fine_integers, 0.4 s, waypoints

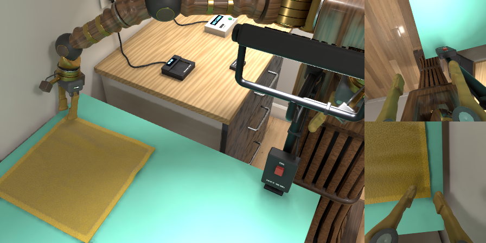R 410 -749 34, 27 -8 -96, -29 -96 0, 39. L 365 -17 284, 0 0 -100, 0 -100 0, 100. Camera 895 -59 774, -60 -35 -72, -50 87 -1
41006,-74938,3440,30375,-4583,4405,3909,36493,-1669,28365,-31380,-11,-1,10000

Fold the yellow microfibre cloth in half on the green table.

40959,-74699,1876,30436,-4588,4191,3909,36492,-1657,28366,-31388,-12,-16,10000
